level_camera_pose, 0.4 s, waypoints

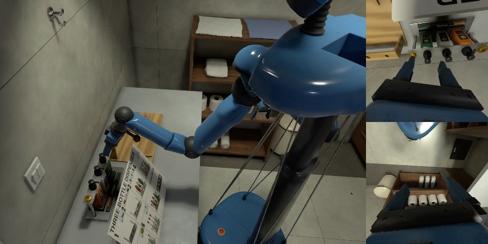R 474 1020 1179, -14 97 20, -97 -9 -22, 94. L -307 912 816, -39 92 4, -33 -10 -94, 60. Base. Camera 1979, 2 67 74, 100 -2 0
R618755545486597520403491478094 L423728454461592504467490406060 B500500500

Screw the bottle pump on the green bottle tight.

L426727454457590504467489406060
